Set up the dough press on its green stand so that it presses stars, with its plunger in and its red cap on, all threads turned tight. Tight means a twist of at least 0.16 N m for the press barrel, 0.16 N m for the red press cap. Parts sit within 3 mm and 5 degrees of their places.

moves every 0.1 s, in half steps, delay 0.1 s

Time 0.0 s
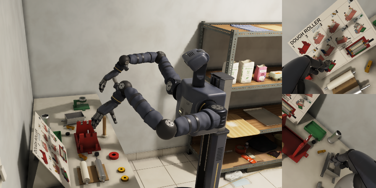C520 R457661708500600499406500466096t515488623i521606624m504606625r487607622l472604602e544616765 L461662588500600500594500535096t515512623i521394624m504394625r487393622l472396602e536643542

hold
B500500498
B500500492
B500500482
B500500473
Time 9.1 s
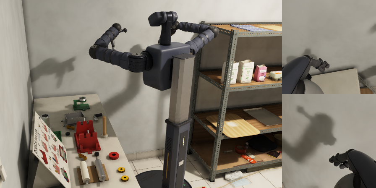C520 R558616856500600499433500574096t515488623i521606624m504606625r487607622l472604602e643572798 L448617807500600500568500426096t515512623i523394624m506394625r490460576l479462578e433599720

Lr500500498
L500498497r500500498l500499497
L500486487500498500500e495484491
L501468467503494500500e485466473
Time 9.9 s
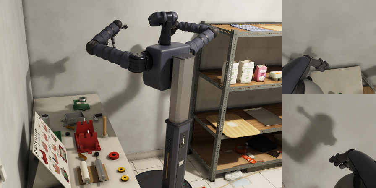C520 R558616857500600499433500574096t515488623i521606624m504606625r487607622l472604602e643572798 L448608796500600503573502432096t515512623i523394624m506394625r490460566l478461560e429589711

L509458365497472500500e488420398
L509472365496470498500e495436400
L508484376496472498500e501448408
L508494394494476499500e503462422
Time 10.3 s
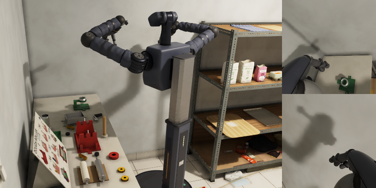C520 R558616856499600499433500574096t515488623i521606624m504606625r487607622l472604602e643572798 L450599767500600503585502448096t515512623i523394624m506394625r490460566l478461560e426572690

L504498421494482499500e505476444
L502500456496490498500e503488466
L502500483
hold
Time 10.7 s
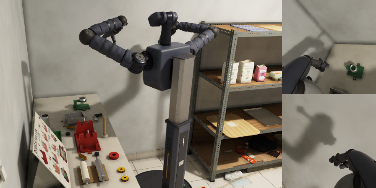C520 R558616856500600499433500574096t515488623i521606624m504606625r487607622l472604602e643572798 L452598750500600501592500460096t515512623i523394624m506394625r490460566l478461560e426567677

hold
hold
L502500499500498500500
L501498494
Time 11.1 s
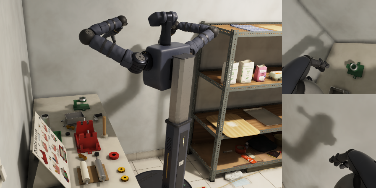C520 R558616856500600499433500574096t515488623i521606624m504606625r487607622l472604602e643572798 L452598749500600500592500460096t515512623i523394624m506394625r490460566l478461560e426566677

L499494483500496503500e503492485
L495490465500494503500e507484465
L495488447498490504500e512478449
L496486430498486504500e517476436
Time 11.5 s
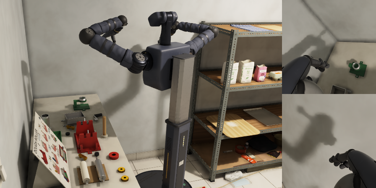C520 R558616857500600499433500574096t515488623i521606624m504606625r487607622l472604602e643572798 L451597746499600500593501463096t515512623i523394624m506394625r490460566l478461560e427565673

L499486418500482503500e521478425
L502488409500482503500e523484418
L504494408498480501500e526490419
L506500411499480498500e527498420
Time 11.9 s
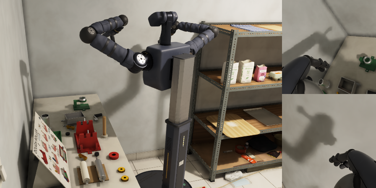C520 R558616856500600499433500574096t515488623i521606624m504606625r487607622l472604602e643572798 L451594728496600499597504475096t515512623i523394624m506394625r490460566l478461560e432560657

L512506417500482497500e525506424
L515510428500486497500e521512435
L512512440499488496500e518516446
L511510454499490496500e513514460
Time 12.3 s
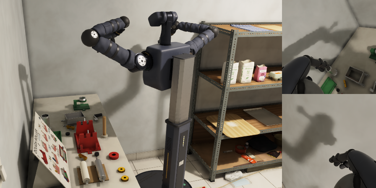C520 R558616856500600499433500574096t515488623i521606624m504606625r487607622l472604602e643572798 L453595710498600500599502488096t515512623i523394624m506394625r490460566l478461560e437562640

L508508470500494497500e509510474
L504506486
L502502496
hold
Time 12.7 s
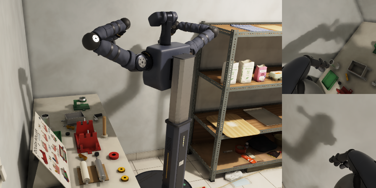C520 R558616856500600499433500574096t515488623i521606624m504606625r487607622l472604602e643572798 L455597703500600500600500493096t515512623i523394624m506394625r490460566l478461560e439564634

hold
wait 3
L500500503
L501502504500502500500
L502502506499504498500
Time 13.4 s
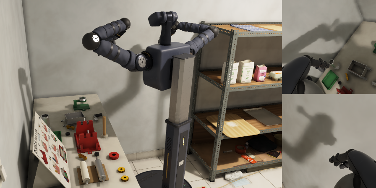C520 R558616856500600499433500574096t515488623i521606624m504606625r487607622l472604602e643572798 L455597703500600500600500492096t515512623i523394624m506394625r490460566l478461560e439564634

L502500506499506498500e494504508
L501500507499508498500e491506511
L501502510499508498500e489506512
L503502513499510498500e490504513
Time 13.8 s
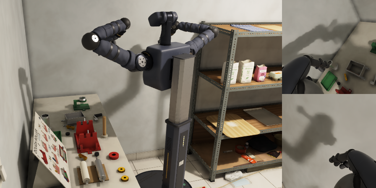C520 R558616856500600499433500574096t515488623i521606624m504606625r487607622l472604602e643572798 L455597705501600499599499488096t515512623i523394624m506394625r490460566l478461560e438565636

L504502515499510498500e489504515
L504502515499512498500e487506516
L504502515499514498500e486510517
L504504517499514498500e485510520
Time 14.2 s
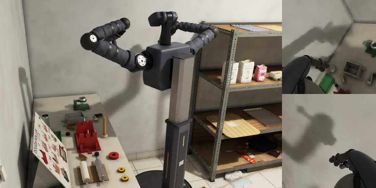C520 R558616856500600499433500574096t515488623i521606624m504606625r487607622l472604602e643572798 L456598708502600498598498480096t515512623i523394624m506394625r490460566l478461560e435565639

L505504519499516498500e484510521
L507504520499518496500e484512521
L507504520499518496500e482516523
L507504520499518496500e481518524
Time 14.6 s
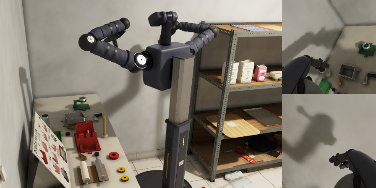C520 R558616856500600499433500574096t515488623i521606624m504606625r487607622l472604602e643572798 L458599712503600496595496468096t515512623i523394624m506394625r490460566l478461560e432568643

L508506522501518494500e481522524
L508506525502520493500e481524524
L506506523503520495500e481528524
L508506522503520495500e481530524
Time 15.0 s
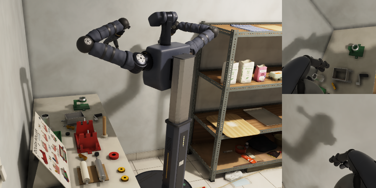C520 R558616856500600499433500574096t515488623i521606624m504606625r487607622l472604602e643572798 L459600717507600496589492455096t515512623i523394624m506394625r490460566l478461560e428572649

L508506522504522492500e484534524
L508506522504522492500e481538524
L506506523505520491500e482542525
L505506522505520491500e483544520
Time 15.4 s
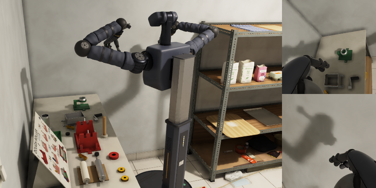C520 R558616856500600499433500574096t515488623i521606624m504606625r487607622l472604602e643572798 L461601722511599496580489441096t515512623i523394624m506394625r490460566l478461560e424580654

L504506520507520489500e484550518
L503506519509518489500e486554517
L500506518509518489500e487556513
L497506515509516489500e490558513
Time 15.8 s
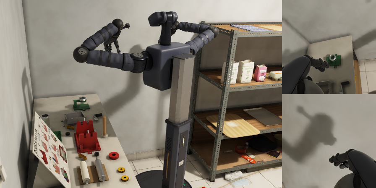C520 R558616856500600499433500574096t515488623i521606624m504606625r487607622l472604602e643572798 L462602726519598500569487429096t515512623i523394624m506394625r490460566l478461560e420590659

L493508514511514488500e495560507
Re502502499 L490508513511512488500e498562504
L488508510513512487500e501564502
L484510508513510487500e504566499
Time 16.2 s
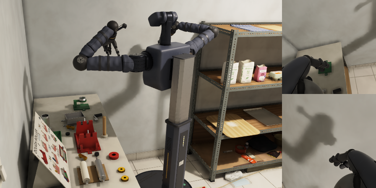C520 R558616856500600499433500574096t515488623i521606624m504606625r487607622l472604602e643572798 L461604730527596505560487421096t515512623i523394624m506394625r490460566l478461560e419603661

L478512505514506488500e509566495
L476512502514504488500e512564490
L473514499512502490500e514564486
L468518496512500490500e520560483
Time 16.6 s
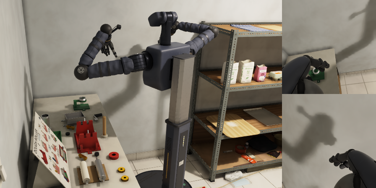C520 R558616856500600499433500574096t515488623i521606624m504606625r487607622l472604602e643572798 L457606732537592512554490416096t515512623i523394624m506394625r490460566l478461560e421618660

L465520493512498490500e523562478
L461522488511496491500e526560475
L459526482509494492500e529556473
L458528478509490495500e533554467
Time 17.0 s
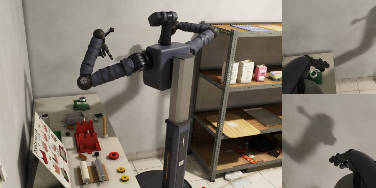C520 R558616856500600499433500574096t515488623i521606624m504606625r487607622l472604602e643572798 L450610730544587521554493416096t515512623i523394624m506394625r490460566l478461560e426631655

L457530473507488496500e534548463
L455534468505488496500e538544461
L454536463503488497500e541540455
L454536458502486499500e542534454
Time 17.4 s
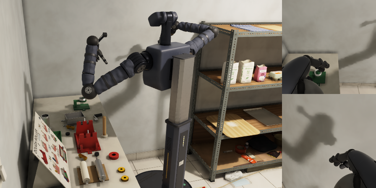C520 R558616856499600499433500574096t515488623i521606624m504606625r487607622l472604602e643572798 L440617725545584530561496421096t515512623i523394624m506394625r490460566l478461560e433643647

L456536453500484500500e544528453
L458536449498482501500e545524452
L460536442497482503500e545520452
L463536440495484504500e547516450
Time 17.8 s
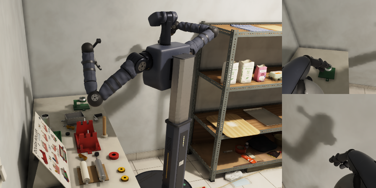C520 R558616856500600499433500574096t515488623i521606624m504606625r487607622l472604602e643572798 L430624715541584536570496429096t515512623i523394624m506394625r490460566l478461560e443649637

L465534436494484505500e548510452
L466534432494482505500e551508455
L469534429494482505500e554508455
L473532424492482506500e556506458
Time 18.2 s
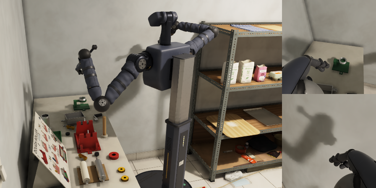C520 R558616856500600499433500574096t515488623i521606624m504606625r487607622l472604602e643572798 L422632701534586538579496439096t515512623i523394624m506394625r490460566l478461560e454653627

L479530419491480508500e559504461
L483528415490480506500e560504463
L487526412490480506500e561500464
L490524407488480507500e564498465
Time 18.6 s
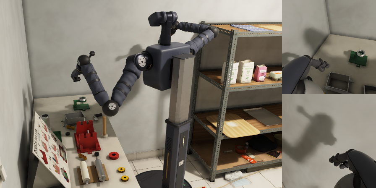C520 R558616856500600499433500574096t515488623i521606624m504606625r487607622l472604602e643572798 L416639683524590537587497451096t515512623i523394624m506394625r490460566l478461560e467654618

L496522404485480507500e564494467
L501518405484480506500e561490470
L505512407484482506500e559488471
L508508410482484507500e558484472
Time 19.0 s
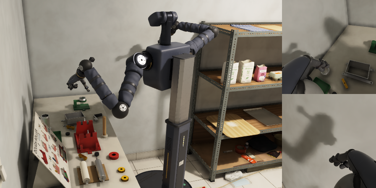C520 R558616856500600499433500574096t515488623i521606624m504606625r487607622l472604602e643572798 L415644662514594531594498465096t515512623i523394624m506394625r490460566l478461560e481653611

L512504414482484507500e556482477
L514500418483484504500e550482479
L517496423483486504500e544480481
L516492432483488504500e541480484
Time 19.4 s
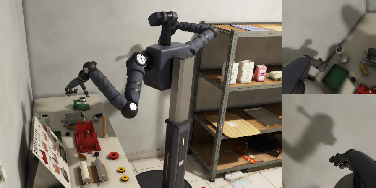C520 R558616856500600499433500574096t515488623i521606624m504606625r487607622l472604602e643572798 L417645642506598520597498478096t515512623i523394624m506394625r490460566l478461560e494650606

L515490437483488504500e538480486
L516490445485490504500e535480489
L516490453488492502500e531482490
L513490460488494502500e522484492
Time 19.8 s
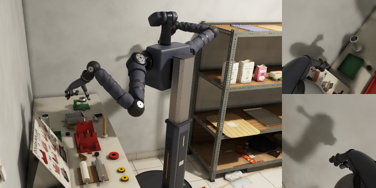C520 R558616856500600499433500574096t515488623i521606624m504606625r487607622l472604602e643572798 L420643628502600509599500486096t515512623i523394624m506394625r490460566l478461560e502645603

L511492467490494501500e518488493
L508494475493496501500e515490496
L506494482494498502500
L504496489496498501500
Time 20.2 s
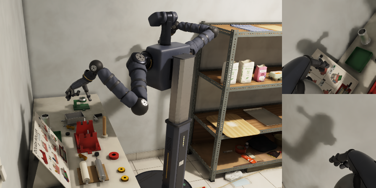C520 R558616856500600499433500574096t515488623i521606624m504606625r487607622l472604602e643572798 L423641620500600502600500491096t515512623i523394624m506394625r490460566l478461560e506642601

hold
hold
hold
L505506491500498500500t500493501i500511501m500508500e499518508
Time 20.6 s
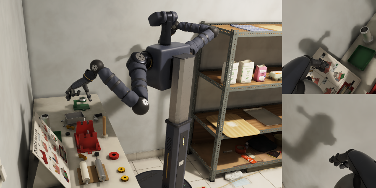C520 R558616856500600499433500574096t515488623i521606624m504606625r487607622l472604602e643572798 L423641618500600500600500492096t515512623i523394624m506394625r490460566l478461560e507642601

L511516475500494500500t500488501i500515501m500512500e503534519
L521528454502486499500t500488501i501513500m500512500e522534523
L530538436502482499500t500488500i501504500m500512500
L537546422500478500500t500495500i500504500m500505500
